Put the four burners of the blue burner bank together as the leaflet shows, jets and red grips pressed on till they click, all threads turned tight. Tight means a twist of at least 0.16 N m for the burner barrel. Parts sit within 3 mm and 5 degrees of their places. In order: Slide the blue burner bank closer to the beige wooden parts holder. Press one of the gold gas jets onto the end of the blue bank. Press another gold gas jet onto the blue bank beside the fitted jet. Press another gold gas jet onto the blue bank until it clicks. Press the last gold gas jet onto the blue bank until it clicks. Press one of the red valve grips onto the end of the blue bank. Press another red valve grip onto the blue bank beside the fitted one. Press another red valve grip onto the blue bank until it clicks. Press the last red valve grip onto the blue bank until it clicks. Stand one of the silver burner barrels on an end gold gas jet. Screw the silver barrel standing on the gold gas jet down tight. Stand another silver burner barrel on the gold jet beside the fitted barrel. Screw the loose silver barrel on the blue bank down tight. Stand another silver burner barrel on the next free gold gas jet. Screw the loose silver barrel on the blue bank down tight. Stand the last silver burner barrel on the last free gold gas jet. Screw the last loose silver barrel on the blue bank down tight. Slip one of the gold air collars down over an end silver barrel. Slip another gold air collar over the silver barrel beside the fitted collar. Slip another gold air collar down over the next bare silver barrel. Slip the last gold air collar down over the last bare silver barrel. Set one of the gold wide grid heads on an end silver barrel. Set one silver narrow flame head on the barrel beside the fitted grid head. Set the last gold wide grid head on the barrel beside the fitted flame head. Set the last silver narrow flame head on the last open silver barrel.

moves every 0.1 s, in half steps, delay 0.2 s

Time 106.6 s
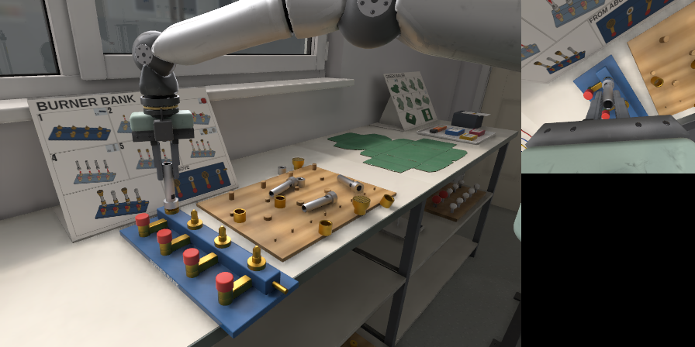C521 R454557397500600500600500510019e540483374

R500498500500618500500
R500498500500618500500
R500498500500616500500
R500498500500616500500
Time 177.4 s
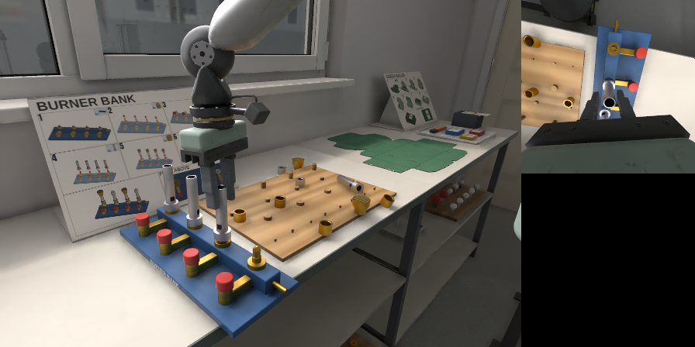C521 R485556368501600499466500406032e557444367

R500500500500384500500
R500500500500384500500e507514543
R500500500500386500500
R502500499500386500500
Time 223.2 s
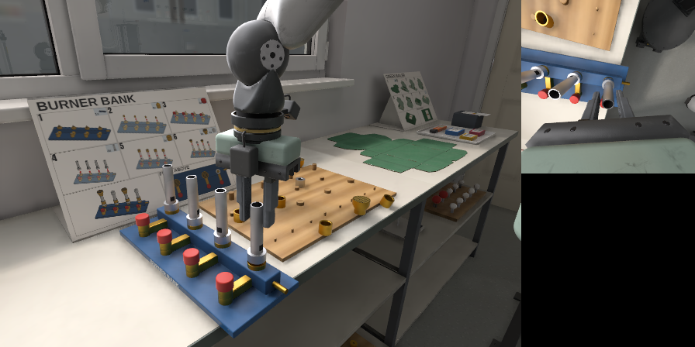C521 R500556353500600500596500472029e566443383

R500502500500392500471
R500500500500434500500
R500500500500478500500
hold
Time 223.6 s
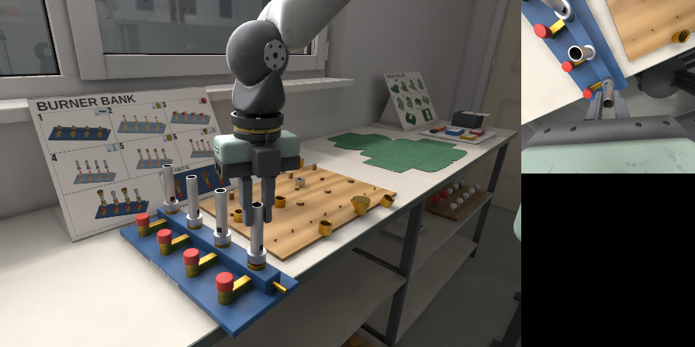C521 R500556353500600500590500544019e566448390

R500500500500510500500
R500500500500550500500
R500500500500592500500e498478472
R500500500500610500500
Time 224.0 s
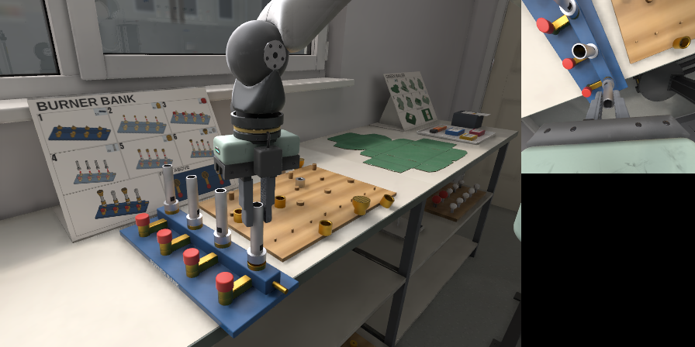C521 R500556353500600500596500530019e566447389

R500500500500612500500
R500500500500612500500
R500500500500612500500e500480462
R500500500500614500500
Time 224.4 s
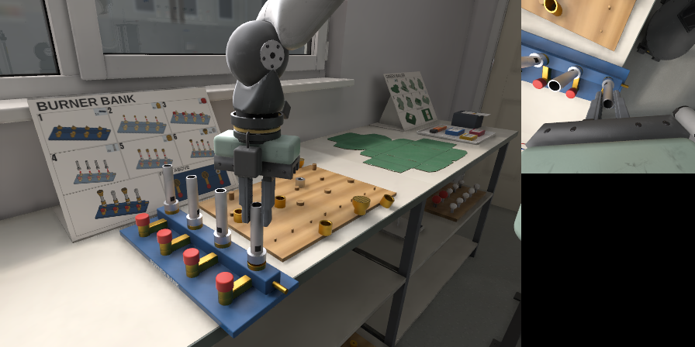C521 R500557353500600500585500447019e565441380

R500500500500614500500
R500500500500612500500
R500500500500612500500e498486463
R500500500500614500500
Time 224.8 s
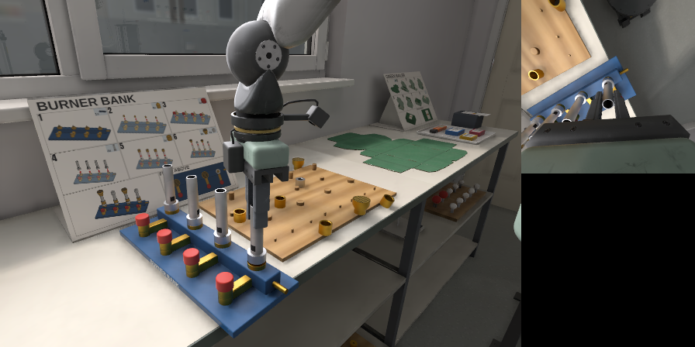C521 R500557353500600500514500401019e565437371

R500500500500614500500
R500500500500612500500
R500500500500612500500
R500500500500612500500e497494466
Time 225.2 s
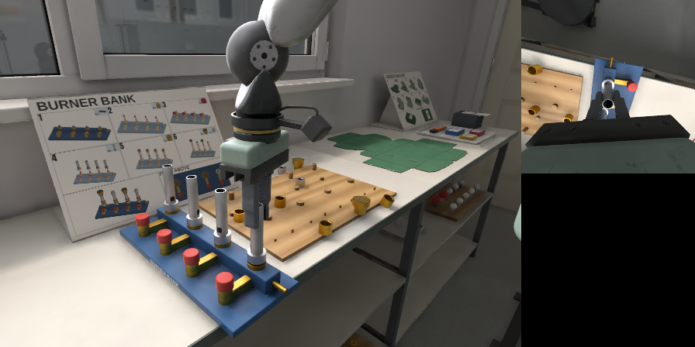C521 R500557353500600500433500426019e564435361

R500500500500612500500
R500500500500612500500
R500500500500612500500
R500500500500614500500
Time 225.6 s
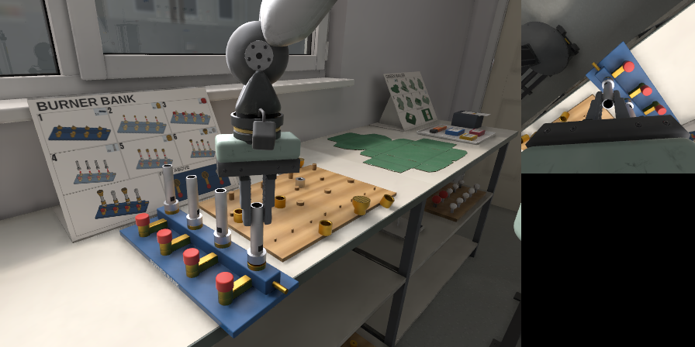C521 R500557353500600500400500503019e564434353

R500500500500614500500e499500465
R500500500500612500500
R500500500500612500500
R500500500500612500500
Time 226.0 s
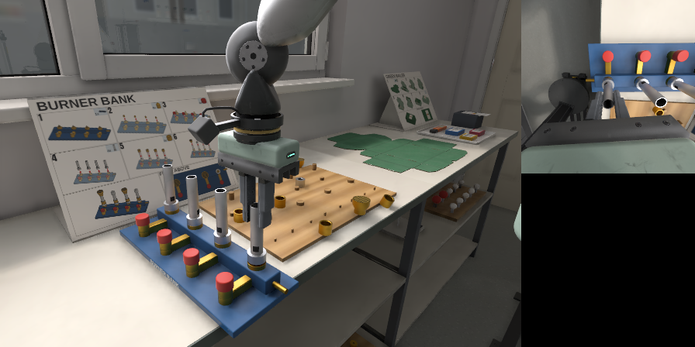C521 R500557353500600500438500579019e563434344

R500500500500604500500e496508444
R500500500500564500500
R500500500500522500500
hold
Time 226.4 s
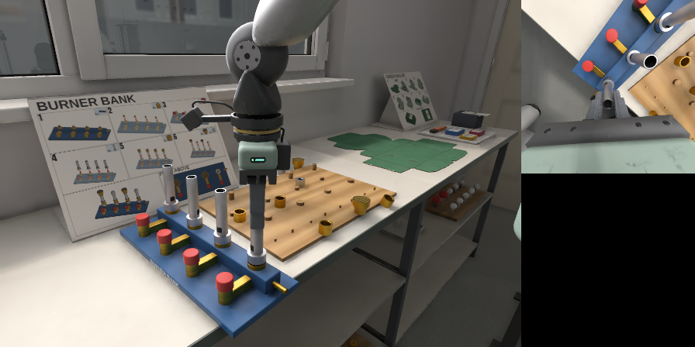C521 R500557353500600500505500600019e562435334

hold
R500500500500450500510
R500500500500400500500
R500500500500384500500
